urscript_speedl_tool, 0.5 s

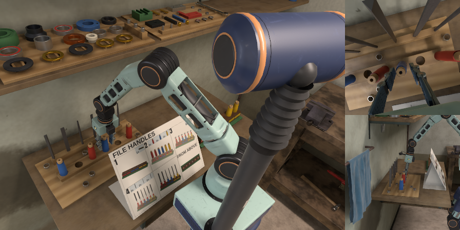R -239 859 757, -11 99 12, 72 -1 69, 48. Base. Camera 942, 6 65 75, 100 -9 0

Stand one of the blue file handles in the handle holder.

speedl(in_tool([0.009, -0.001, 0.010, 0.00, 0.01, 0.00]), a=5)
rq_move(255)
set_base([0.000, 0.000, 0.000])
